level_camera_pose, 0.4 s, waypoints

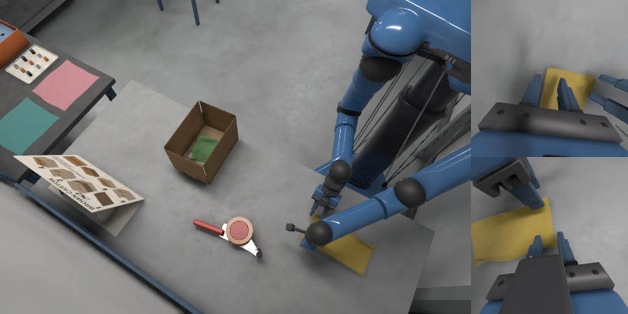R 270 1187 301, -26 83 -50, -80 10 59, 32. L 223 1190 207, 0 100 10, 51 -8 85, 35. Base. Camera 1239, -4 90 43, 100 5 0
R568797325474583450420510559032 L556798302500600510551492585035 B500500500

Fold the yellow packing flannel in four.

R565800323473583451417506556032 L552801304500600510551492585035
